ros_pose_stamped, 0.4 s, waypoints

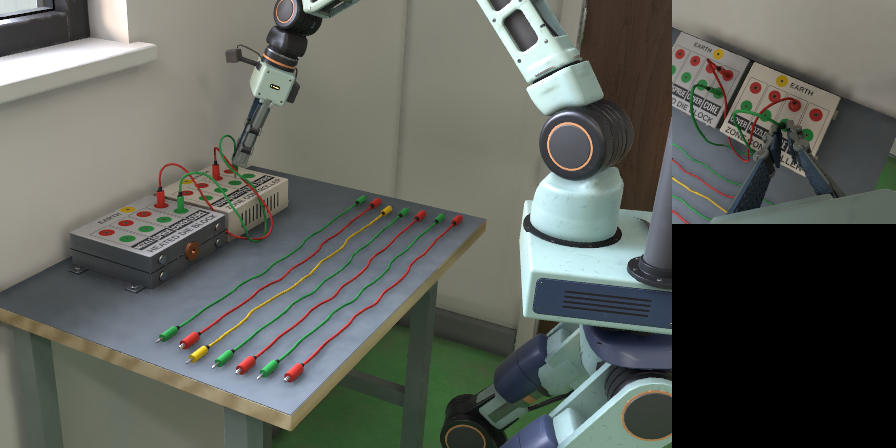R 622 -200 117, 35 13 -93, 36 -93 0, 11. Base. Camera 200 1249 640, 15 -90 -40, -98 -18 3
pose: {position: {x: 0.6215, y: -0.1995, z: 0.1167}, orientation: {x: -0.966, y: -0.180, z: -0.185, w: 0.035}}
gripper: {position: 0.0105}
base: {forward: 0.0000, left: 0.0000, turn_left: 0.000}

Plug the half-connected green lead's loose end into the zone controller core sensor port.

pose: {position: {x: 0.6232, y: -0.1999, z: 0.1107}, orientation: {x: -0.966, y: -0.180, z: -0.185, w: 0.035}}
gripper: {position: 0.0004}
